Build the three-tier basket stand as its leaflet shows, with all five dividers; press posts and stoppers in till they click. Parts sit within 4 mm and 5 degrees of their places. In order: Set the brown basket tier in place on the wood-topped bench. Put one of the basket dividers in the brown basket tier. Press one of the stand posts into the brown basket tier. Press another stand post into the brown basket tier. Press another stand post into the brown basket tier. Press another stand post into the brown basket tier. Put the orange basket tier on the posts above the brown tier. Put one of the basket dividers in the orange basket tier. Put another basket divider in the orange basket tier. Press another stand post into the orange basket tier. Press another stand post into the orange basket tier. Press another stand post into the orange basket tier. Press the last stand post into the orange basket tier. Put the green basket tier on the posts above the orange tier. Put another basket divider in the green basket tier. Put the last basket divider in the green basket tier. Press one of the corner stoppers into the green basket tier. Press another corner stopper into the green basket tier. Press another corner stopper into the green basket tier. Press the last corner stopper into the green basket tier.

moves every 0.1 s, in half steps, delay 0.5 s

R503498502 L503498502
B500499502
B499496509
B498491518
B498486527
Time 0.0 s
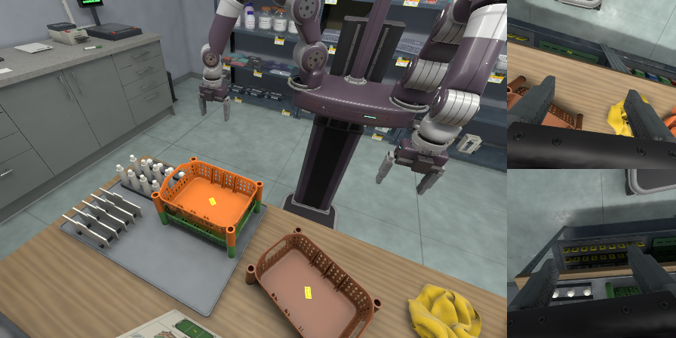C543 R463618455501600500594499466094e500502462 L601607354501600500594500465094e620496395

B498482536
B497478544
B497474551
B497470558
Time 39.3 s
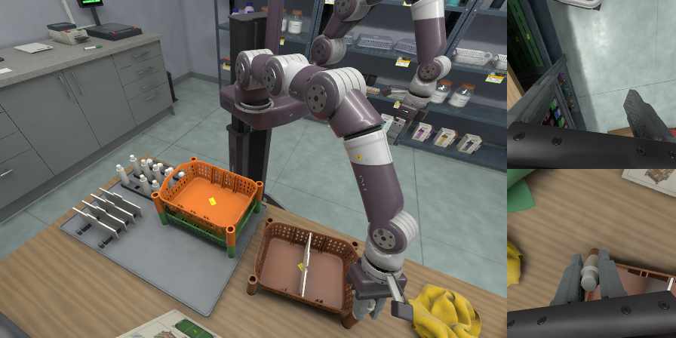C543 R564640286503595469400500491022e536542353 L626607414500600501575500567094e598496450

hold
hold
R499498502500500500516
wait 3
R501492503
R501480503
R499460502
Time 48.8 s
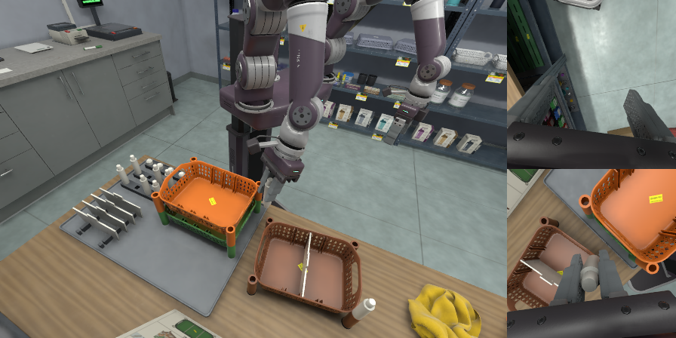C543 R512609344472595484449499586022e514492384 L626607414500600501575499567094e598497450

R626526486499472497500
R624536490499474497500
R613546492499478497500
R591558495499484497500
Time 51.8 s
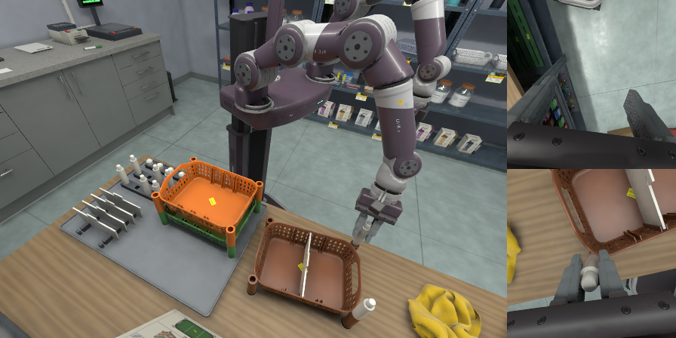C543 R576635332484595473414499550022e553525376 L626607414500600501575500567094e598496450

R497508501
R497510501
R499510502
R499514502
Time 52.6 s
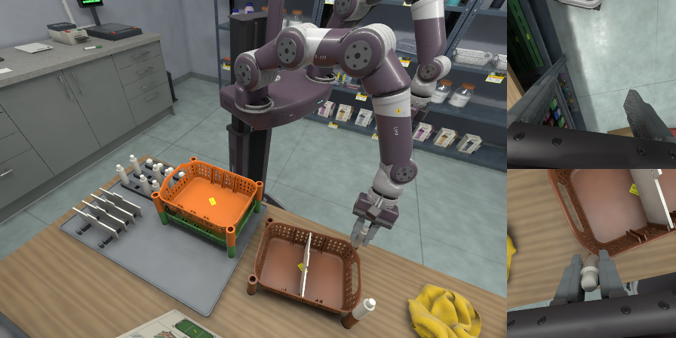C543 R576639331484595473414500550022e554528375 L626607414500600501575500567094e598496450

R498500499
hold
R497500501
hold
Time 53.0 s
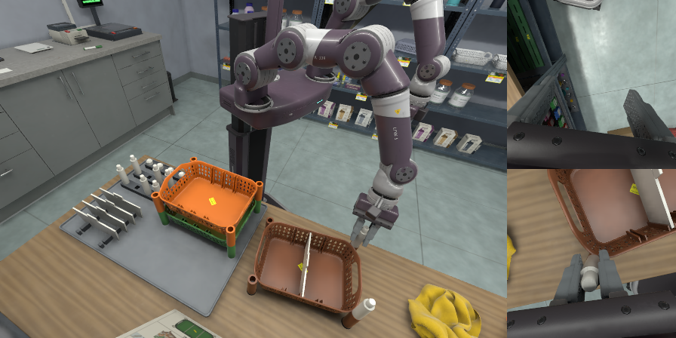C543 R576640331484595473414500550022e555529374 L626607415500600501575500567094e598497450

hold
R496500502500500500516
hold
hold
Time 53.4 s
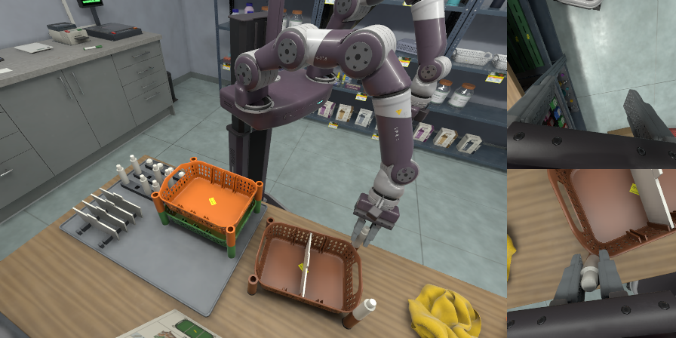C543 R576640331484595473414499550022e555529375 L626608414500600501575500567094e598497450

hold
R498490503
R498478503
R499456502
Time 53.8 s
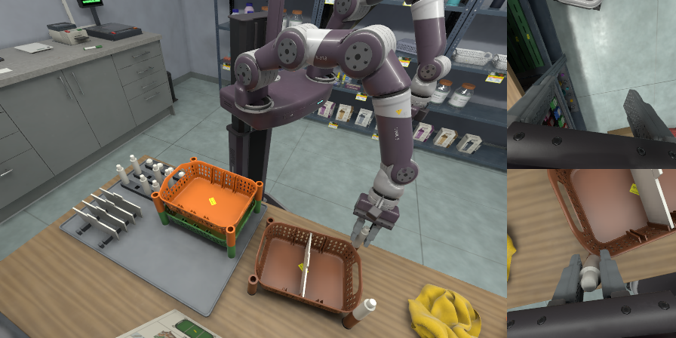C543 R576640331484595473414499550038e555529375 L626607414500600501575500567094e598496450

R497430501
R477414503500502500500
R444414509500508500500
R408430515502516501500
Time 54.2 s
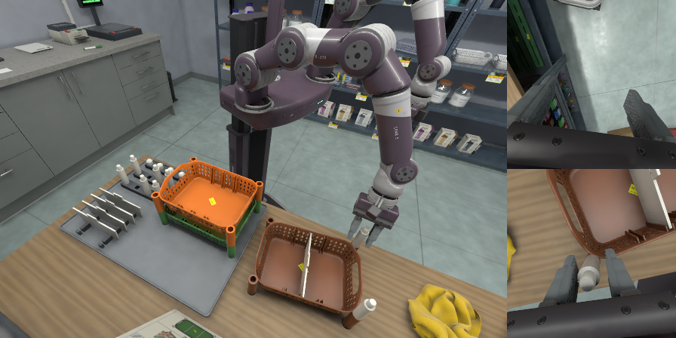C543 R576639332484595473414499550038e554528375 L626607414500600501575500567094e598496450

R379456520502522501500
R367478521502526501500
R363488524502530501500
R364494529501530503500
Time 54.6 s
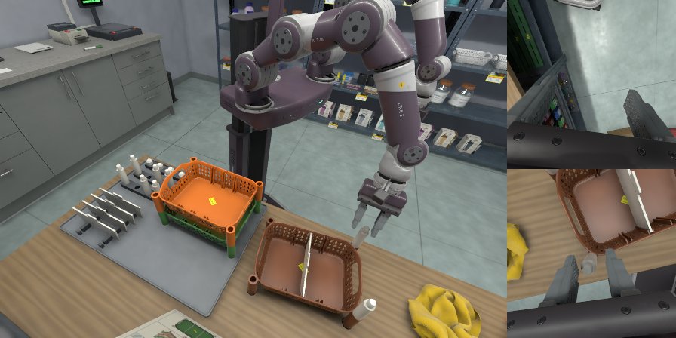C543 R573624332484595473414500551038e550517378 L626607414500600501575500567094e598496450

R363496531501532503500
R365498532501534503500
R364500534501534503500
R365504537501536503500
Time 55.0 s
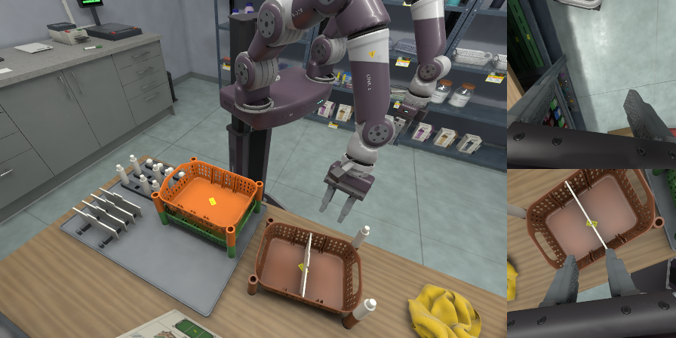C543 R547615336481595476424501565038e536503380 L626607414500600501575500567094e598496450

R366504539499538502500
R365504541499538502500
R368506543501538503500
R366506547501538503500
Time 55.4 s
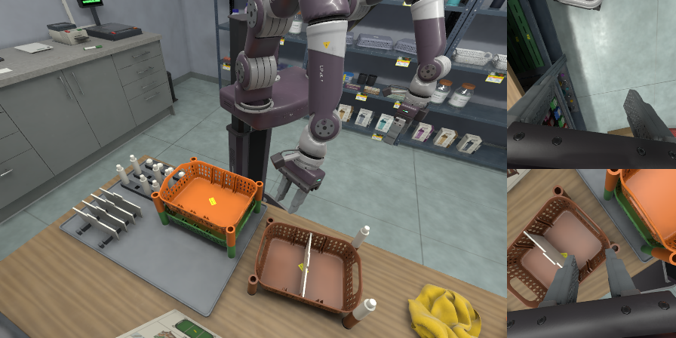C543 R518615343475595482441500581038e522497381 L626607414500600501575500567094e598496450

R368506548501538503500
R371508550501538503500
R371508550501538503500
R370508551501538503500
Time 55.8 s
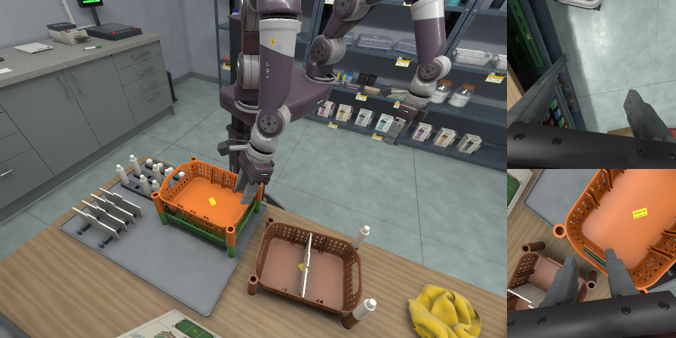C543 R489616351472595489465500594038e506496382 L626607414500600501575500567094e598496450

R374508553501538503500
R373510558500538504500
R373510558500536504500
R375510559502534504500
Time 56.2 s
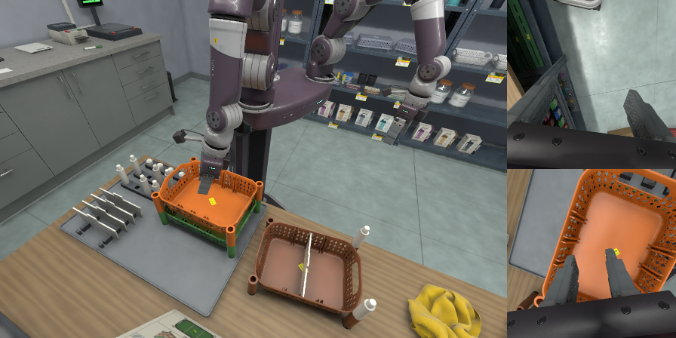C543 R462618361471596498493500600038e489497384 L626607414500600501575500567094e598497450

R374512561502534504500
R376514562501532503500
R377516563501530503500
R381518565501528503500
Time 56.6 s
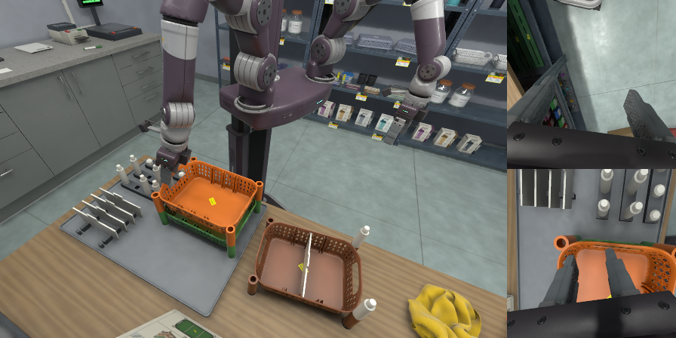C543 R435621372471596506521500598038e471501387 L626607414500600501575500567094e598497450

R383522566501526503500
R393528560501524503500
R412534551501518503500
R439534536501512503500
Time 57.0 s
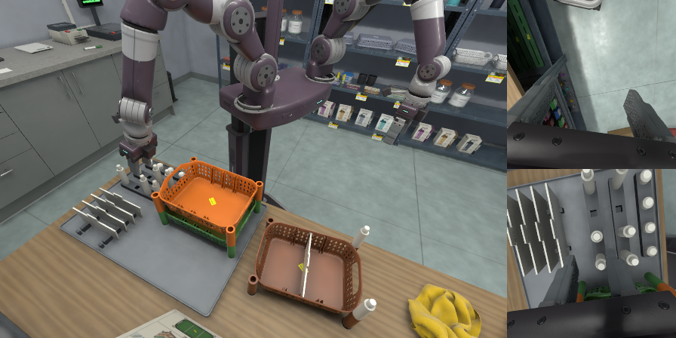C543 R405625386474595514546499589038e448508394 L626607414500600501575500567094e598497450

R468530518
R489520507
R498508503
hold
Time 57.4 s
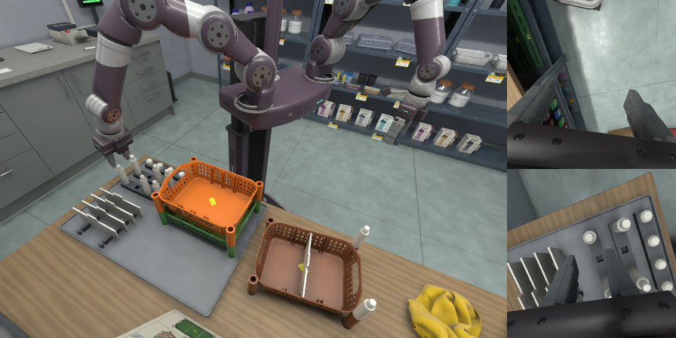C543 R385631398477595519560499580038e437517399 L626607414500600501575500567094e598497450

hold
hold
hold
R503498499
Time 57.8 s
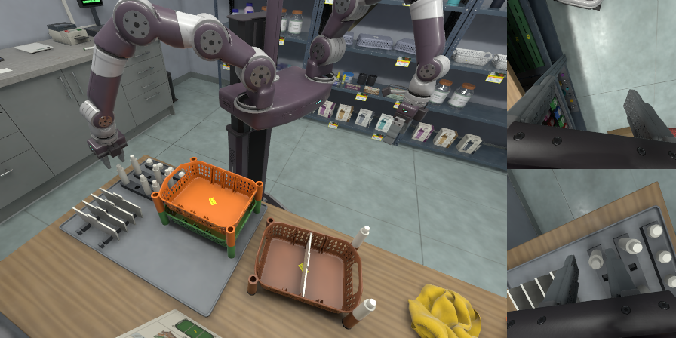C543 R378637401477595520563499578038e431525402 L626607414500600501575500567094e598497450

R504498500
hold
hold
hold
R502506501
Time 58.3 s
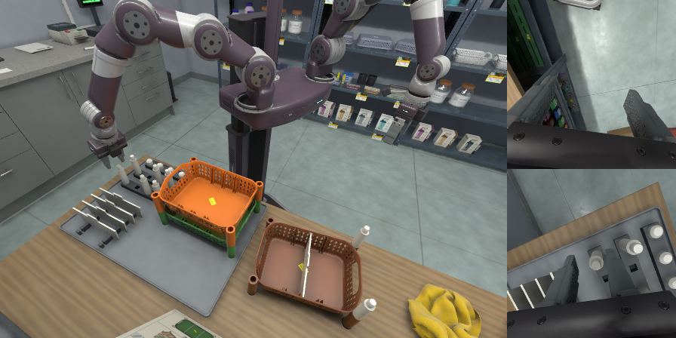C543 R378637401476595520563499578038e431525402 L626607414500600501575500567094e598497450

R503518502
R504534505499502502500
R506546506
R505552503
R502550501
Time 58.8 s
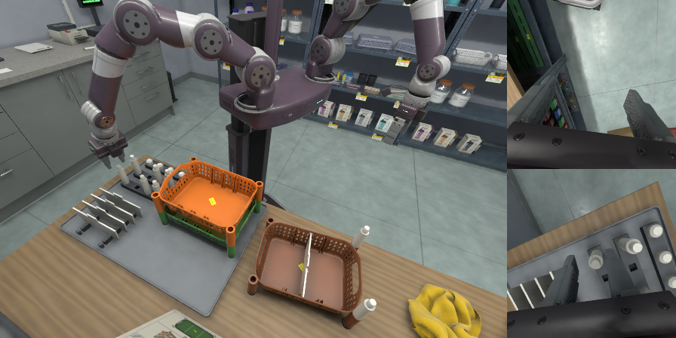C543 R379637401476595520563499578038e431525402 L626607414500600501575500567094e598497450

R502538501
R502522501
R500508500
R502502501
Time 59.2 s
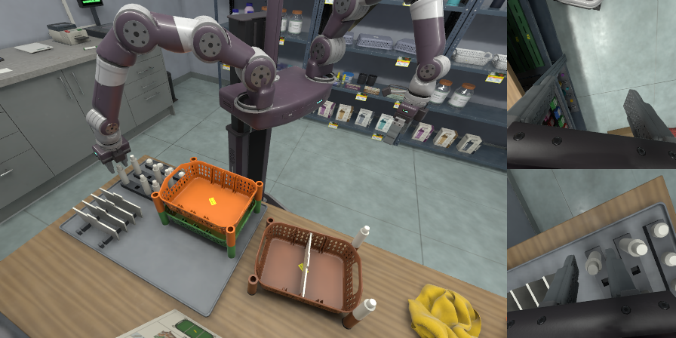C543 R379644402476595520563500577038e429531402 L626607414500600501575500567094e598497450

hold
R502498501500500500462
hold
hold
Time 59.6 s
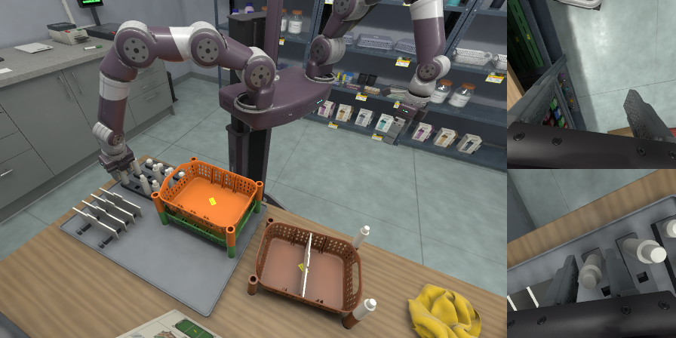C543 R379653402476595520563500577038e427538401 L626607414500600501575500567094e598497450

hold
hold
hold
R502486501
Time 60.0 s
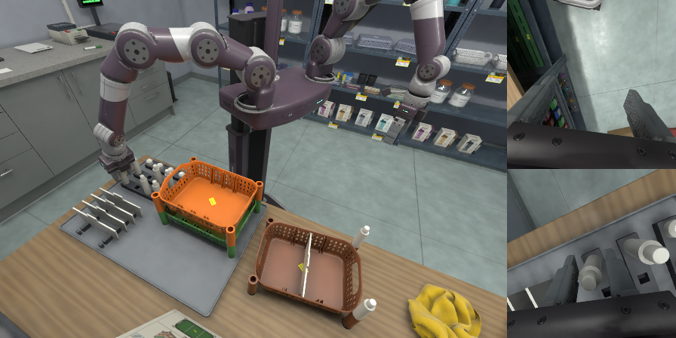C543 R379653402476595520563500577026e427539401 L626607414500600501575500567094e598497450

R503470499
R508448491500498500500
R516430477500496500500
R536426451500494500500
R556432424501490498500
R568444408501486498500
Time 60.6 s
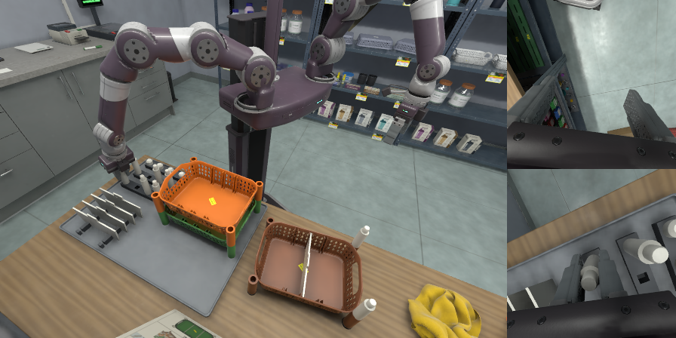C543 R379652402476595520563500577022e427538401 L626607414500600501575499567094e598497450

R573456404498484499500
R578466407499482497500
R582472407499480497500
R584476408498480499500
